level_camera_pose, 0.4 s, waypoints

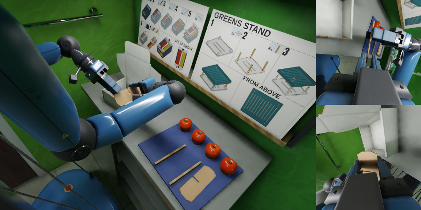R -61 468 580, -61 51 60, 36 86 -36, 52. L -135 442 547, 73 64 -24, 49 -73 -47, 20. Base. Camera 631, 5 68 73, 100 -7 0
R485617395439551560536586464052 L466610387573564476549427453020 B500500500

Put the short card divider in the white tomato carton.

R485617395439551560536586464049 L469613386573564476549427453020
